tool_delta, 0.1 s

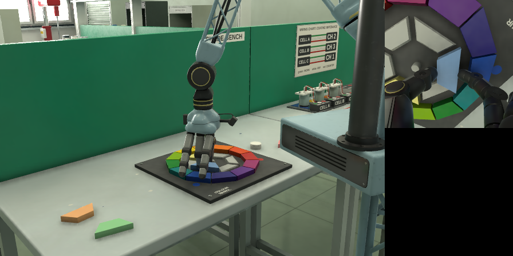R 29 462 1175, 2 100 1, -33 2 -95, 35, tips 0 -33 177, 30 125 157, 0 26 178, -30 125 157. Base. Camera 496, -1 29 96, 100 3 0

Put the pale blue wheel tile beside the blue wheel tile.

R499501504500500500485t500505499i500501500m500490497r500501500 B500500500
